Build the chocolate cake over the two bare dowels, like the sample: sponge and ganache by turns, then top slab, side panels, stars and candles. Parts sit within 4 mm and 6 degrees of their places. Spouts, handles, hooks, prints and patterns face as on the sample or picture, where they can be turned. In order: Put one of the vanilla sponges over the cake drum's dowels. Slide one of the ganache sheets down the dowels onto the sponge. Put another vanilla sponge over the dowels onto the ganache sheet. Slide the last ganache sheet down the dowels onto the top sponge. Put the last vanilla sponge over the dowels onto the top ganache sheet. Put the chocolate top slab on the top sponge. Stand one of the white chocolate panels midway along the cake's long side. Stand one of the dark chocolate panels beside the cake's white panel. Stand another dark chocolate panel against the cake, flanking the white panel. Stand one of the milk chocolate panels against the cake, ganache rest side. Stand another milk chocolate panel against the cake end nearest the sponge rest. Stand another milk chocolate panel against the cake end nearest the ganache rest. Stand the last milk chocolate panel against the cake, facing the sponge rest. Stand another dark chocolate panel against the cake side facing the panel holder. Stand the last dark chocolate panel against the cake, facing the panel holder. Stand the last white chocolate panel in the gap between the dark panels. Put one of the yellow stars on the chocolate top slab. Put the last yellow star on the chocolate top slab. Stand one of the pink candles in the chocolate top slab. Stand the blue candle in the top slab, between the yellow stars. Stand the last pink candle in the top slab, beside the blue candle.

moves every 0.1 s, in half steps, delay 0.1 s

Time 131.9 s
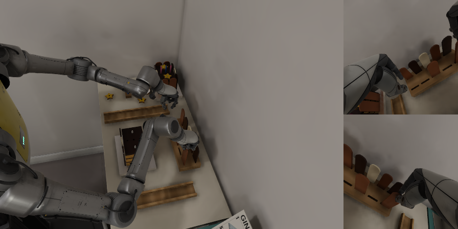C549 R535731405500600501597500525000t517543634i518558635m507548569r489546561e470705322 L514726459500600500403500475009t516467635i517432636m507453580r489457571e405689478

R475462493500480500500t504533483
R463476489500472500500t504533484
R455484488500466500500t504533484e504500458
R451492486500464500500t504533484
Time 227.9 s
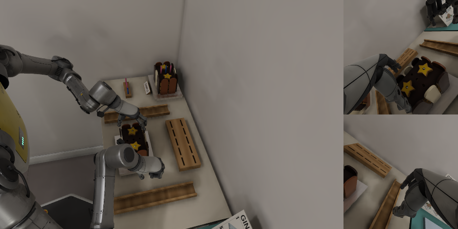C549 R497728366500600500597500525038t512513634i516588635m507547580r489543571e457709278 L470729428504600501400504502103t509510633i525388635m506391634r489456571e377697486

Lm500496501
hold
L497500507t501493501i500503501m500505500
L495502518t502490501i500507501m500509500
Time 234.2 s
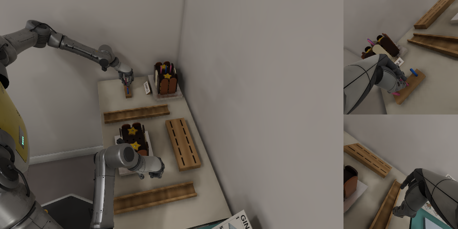C549 R497728366500600500597500525038t512513634i516588635m507547580r489543571e457709278 L449759534500600500400500501000t517457634i526443635m507442636r489456567e352666508

L499470496e503482508
L501448494500502500500i499503499r500499498e494472509
L501432484500504500500e491464511
L509424467500512500500
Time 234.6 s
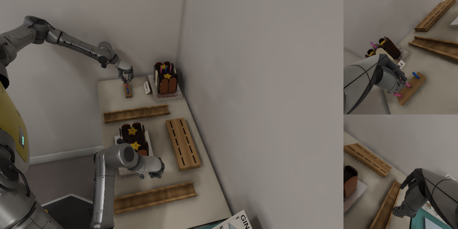C549 R497728366500600500597500525038t512513634i516588635m507547580r489543571e457709278 L450749533500600500400500502000t517457634i526444635m507442636r489456565e350659510

L514430446500518500500
L520436427499524498500
L525444414497528500500
L526452406497530500500
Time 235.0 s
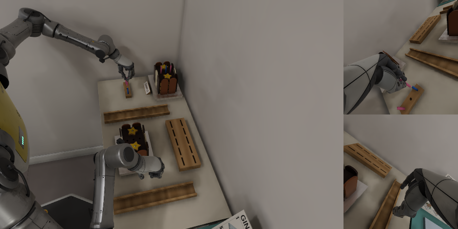C549 R497728366500600500597500525038t512513634i516588635m507547580r489543571e457709278 L454736519501600500402500518000t517457634i526444635m507443636r489455564e349652511

L529460402498530501500
L529466399500530500500
L529468396499530498500
L528470397497528500500e539500500
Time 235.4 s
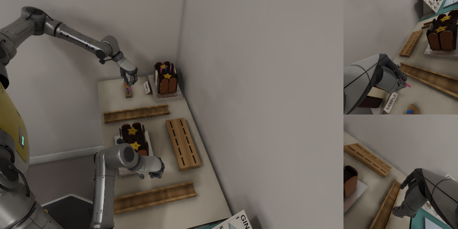C549 R497728366500600500597500525038t512513634i516588635m507547580r489543571e457709278 L460729498501600500408501539000t517457634i526444635m507443636r489455564e354652512

L528472397497528500500
L528472397497530500500
L528474397497530500500
L529474399499528498500
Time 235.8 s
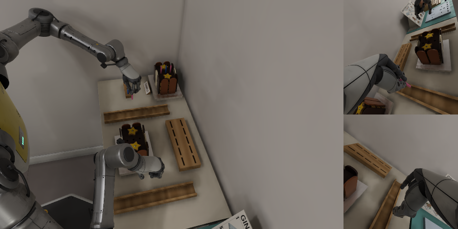C549 R497728366500600500597500525038t512513634i516588635m507547580r489543571e457709278 L467723477501600499419502558000t517457634i526444635m507443636r489455564e363653511

L528476397500528500500
L527480396500530500500
L526484398499530498500
L525496397499528498500
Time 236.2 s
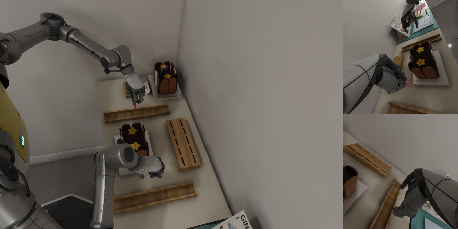C549 R497728366500600500597500525038t512513634i516588635m507547580r489543571e457709278 L473719456501600499433502574000t517457634i526444635m507443636r489455564e376656508

L522506396497528500500e574520473
L519516396497528500500
L517522400499528498500
L514526412500522500500
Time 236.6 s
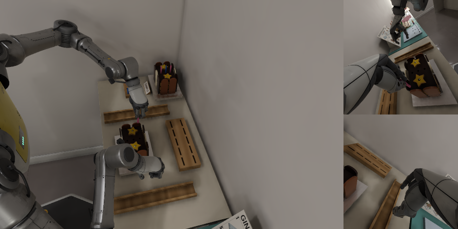C549 R497728366500600500597500525038t512513634i516588635m507547580r489543571e457709278 L478723434501600497450503586000t517457634i526444635m507443636r489455564e391662501

L510522427499516498500
L505516448499508498500
L501510467
L500504483
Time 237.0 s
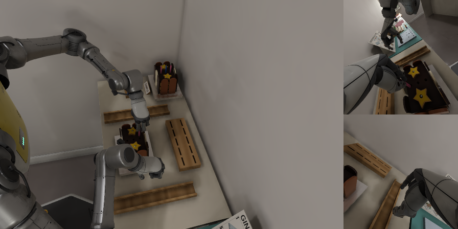C549 R497728366500600500597500525038t512513634i516588635m507547580r489543571e457709278 L480727422501600497456503590000t517457634i526444635m507443636r489455564e399666496

hold
hold
hold
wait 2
L497498502
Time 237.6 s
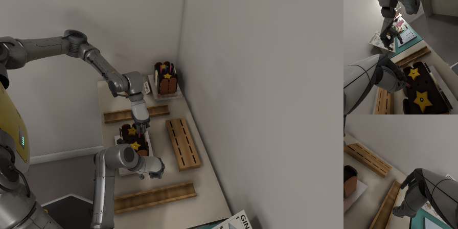C549 R497728366500600500597500525038t512513634i516588635m507547580r489543571e457709278 L480727421501600497456503590000t517457634i526444635m507443636r489455564e399667496

hold
hold
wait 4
L498504497503502498500
L498508497504502495500
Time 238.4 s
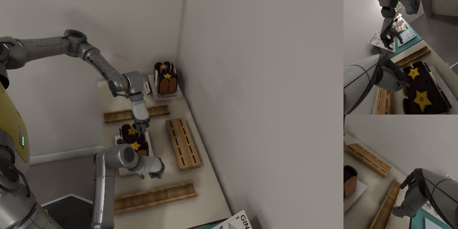C549 R497728366500600500597500525038t512513634i516588635m507547580r489543571e457709278 L480727422501600497456503590000t517457634i526444635m507443636r489455564e399667496

L498510497
L499510498
L499510498
L497510500
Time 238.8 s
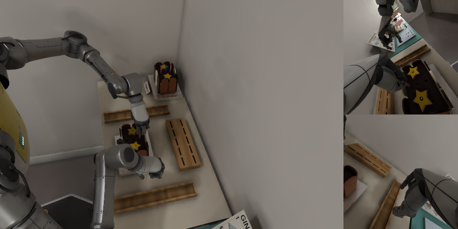C549 R497728366500600500597500525038t512513634i516588635m507547580r489543571e457709278 L480730421503600498457503590000t517457634i526444635m507443636r489455564e399668495

hold
L497502500
hold
hold
hold
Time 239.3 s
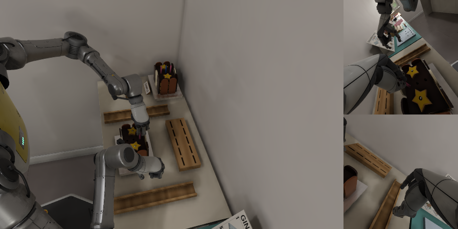C549 R497728366500600500597500525038t512513634i516588635m507547580r489543571e457709278 L480731421503600498457503590000t517457634i526444635m507443636r489455564e398669495

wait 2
L497506500
L497512500
L497516500
L497516500
Lt500498499i499499500m500501499r500500502
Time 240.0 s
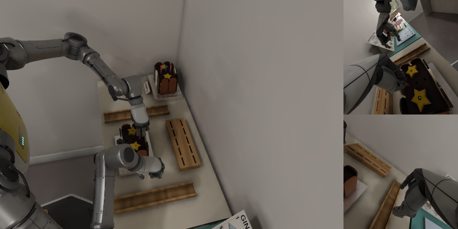C549 R497728366500600500597500525038t512513634i516588635m507547580r489543571e457709278 L480733421503600498457503590000t517457634i526444635m507443636r489455564e398670494

L497504502t500499500m500499500r500501505
Lt499505500i501493500m500494500r500501506
Lt498509500i501490500m500490500r500501505
Lt498511500i501487500m500488500
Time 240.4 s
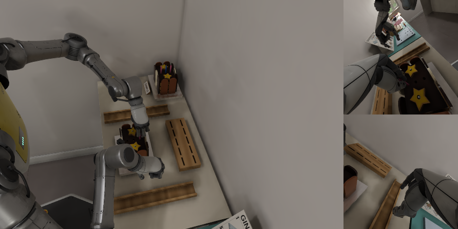C549 R497728366500600500597500525038t512513634i516588635m507547580r489543571e457709278 L480734422503600498457503590002t517459634i526440635m507440635r489456570e398671495

Lt499506500i499492500m500492500
Li499498500m500498500
Lm500501500
Li500502500m500502500
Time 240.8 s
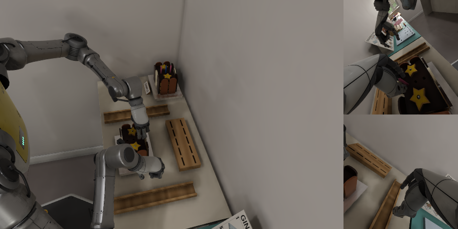C549 R497728366500600500597500525038t512513634i516588635m507547580r489543571e457709278 L480734422503600498457503590019t516467634i526432635m507431635r489457571e398671495

hold
hold
L497486500
L497472500
L497456502
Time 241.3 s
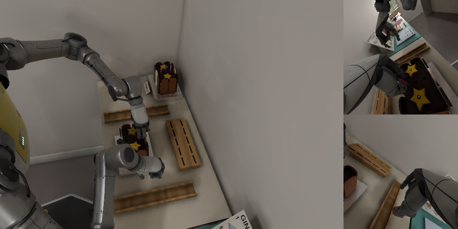C549 R497728366500600500597500525038t512513634i516588635m507547580r489543571e457709278 L480731422503600499457503590018t516467634i526432635m507432635r489457571e398669495

L494448509500498500500t500502500i500497500m500497500
L490454527500494500500t500503500
L486470549500486500500
L479490574500478500500
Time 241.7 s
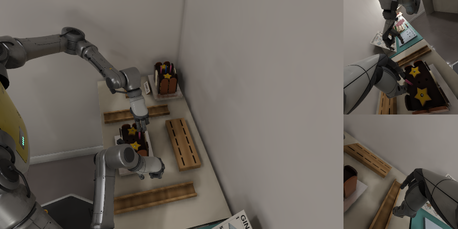C549 R497728366500600500597500525038t512513634i516588635m507547580r489543571e457709278 L478723428504600499452503588023t515469634i526430635m507429635r489457571e394664499

L473504590501472502500e435484533
L471514598500468503500e430488530
L473518600498466501500e430492525
L471524598500468500500
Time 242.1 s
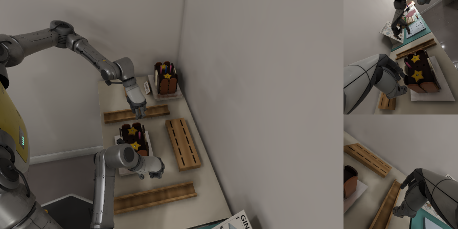C549 R497728366500600500597500525038t512513634i516588635m507547580r489543571e457709278 L473725448503600499434503575024t515470634i526430635m507429635r489457571e378661506

L472526596501468502500
L472526596501466502500
L473526597501466502500
L471526598501468502500
